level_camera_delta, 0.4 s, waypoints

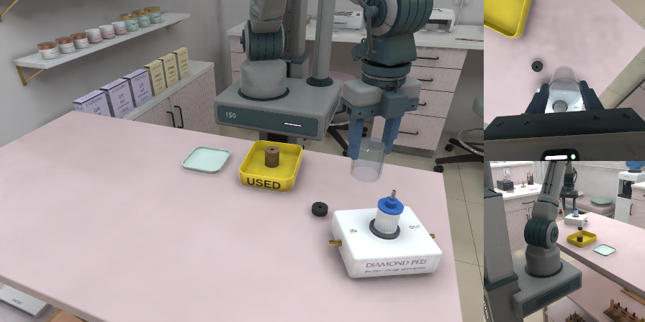R 211 306 504, 0 100 -1, 97 0 24, 53. Base. Camera 445, -2 54 84, 100 4 0

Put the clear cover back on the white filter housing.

R500440430501501500490 B500500500
